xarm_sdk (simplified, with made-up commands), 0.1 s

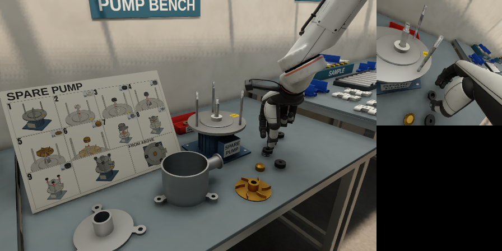R 490 10 64, -1 -1 -100, 57 -82 0, 49, tips 22 32 177, 33 102 178, 9 102 178, -14 57 94, -30 55 85. Base. Camera 215 708 426, 61 -68 -41, -75 -66 -1
arm.set_servo_cartesian([490.1, 10.4, 64.5, -179.9, 0.7, 34.7])
arm.set_gripper_position(306)
arm.move_thumb(21.6, 31.6, 176.7)
arm.move_index(33.4, 101.8, 177.8)
arm.move_middle(9.3, 101.9, 178.3)
arm.move_ring(-14.0, 56.7, 93.6)
arm.move_little(-30.0, 55.3, 84.5)
base.move(0.0, 0.0, 0.0)

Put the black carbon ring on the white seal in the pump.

arm.set_servo_cartesian([490.5, 10.9, 60.9, -179.9, 0.7, 34.7])
arm.set_gripper_position(303)
arm.move_thumb(21.7, 31.5, 176.7)
arm.move_index(33.4, 101.3, 178.6)
arm.move_middle(9.3, 102.0, 178.2)
arm.move_ring(-14.1, 56.7, 93.1)
arm.move_little(-30.2, 56.0, 84.5)
